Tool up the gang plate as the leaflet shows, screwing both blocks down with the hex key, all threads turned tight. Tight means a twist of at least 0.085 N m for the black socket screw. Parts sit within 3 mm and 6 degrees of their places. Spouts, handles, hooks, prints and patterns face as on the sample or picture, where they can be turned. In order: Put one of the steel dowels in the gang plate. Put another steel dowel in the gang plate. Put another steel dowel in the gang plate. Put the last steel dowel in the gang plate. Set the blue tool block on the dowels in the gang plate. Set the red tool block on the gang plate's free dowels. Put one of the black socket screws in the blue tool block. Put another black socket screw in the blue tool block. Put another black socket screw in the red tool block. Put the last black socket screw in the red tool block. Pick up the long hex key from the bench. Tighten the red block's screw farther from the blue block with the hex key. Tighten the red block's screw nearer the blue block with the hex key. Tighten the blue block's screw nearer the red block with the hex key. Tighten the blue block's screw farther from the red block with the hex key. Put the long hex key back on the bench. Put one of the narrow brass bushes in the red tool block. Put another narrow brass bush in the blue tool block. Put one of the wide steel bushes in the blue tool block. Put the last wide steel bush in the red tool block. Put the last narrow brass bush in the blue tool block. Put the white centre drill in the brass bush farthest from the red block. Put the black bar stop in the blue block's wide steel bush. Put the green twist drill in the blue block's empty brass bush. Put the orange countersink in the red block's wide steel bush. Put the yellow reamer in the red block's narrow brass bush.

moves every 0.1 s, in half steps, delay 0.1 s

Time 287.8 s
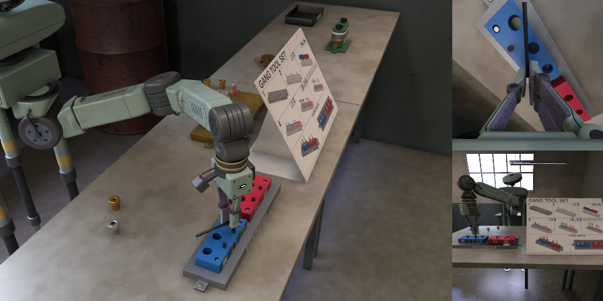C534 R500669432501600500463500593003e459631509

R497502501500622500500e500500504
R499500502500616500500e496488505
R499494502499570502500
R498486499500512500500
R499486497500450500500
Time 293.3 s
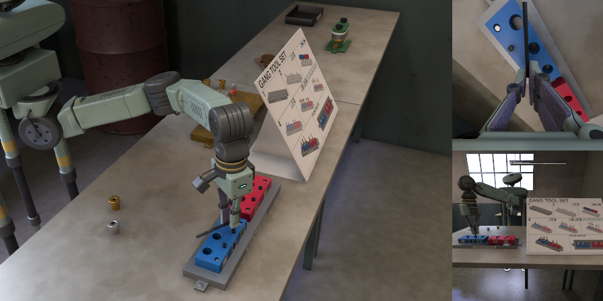C534 R500669432501600500472501596003e459632510

R497504501500622500500e501498503
R497500501500616500500
R499494502500572500500
R498488499501516503500
R498486499499452502500
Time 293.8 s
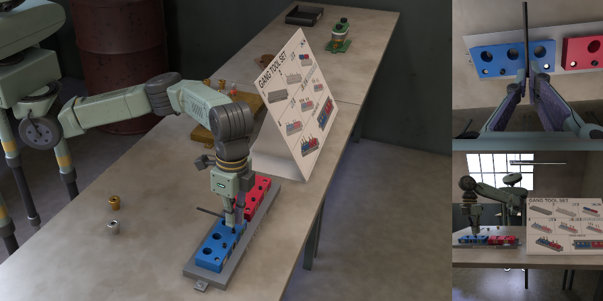C534 R500669433500600500553500585003e459632510

R499494497500406500500e494482500
R501502498500386500500
R501500496500382500500
R501498496500380500500
R503500497500380500500
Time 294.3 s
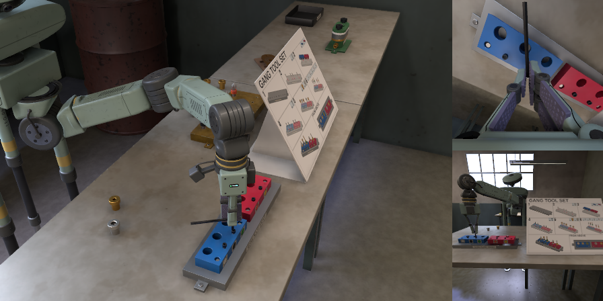C534 R500667432500600500469500595003e458628509

R503500499499378502500
R503500499499382502500
R504500500500382500500
R504500500500380500500e498496499
R504500501500378500500
